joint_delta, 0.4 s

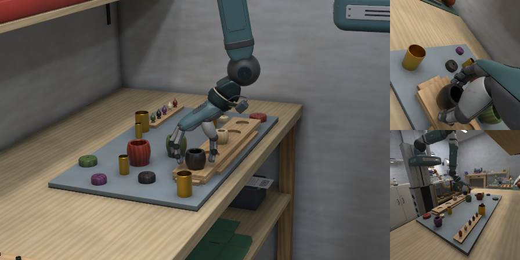R joints -21 74 116 -47 0, 452 169 61, 0 0 -100, 93 36 0, 58, tips 15 10 125, 24 83 125, 6 84 125. Torso joints 844. Base. Camera -90 1494 623, 36 -88 -33, -93 -37 -2

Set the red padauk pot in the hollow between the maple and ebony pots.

R500465528506500499t500500500i500500500m500501500 B500500500
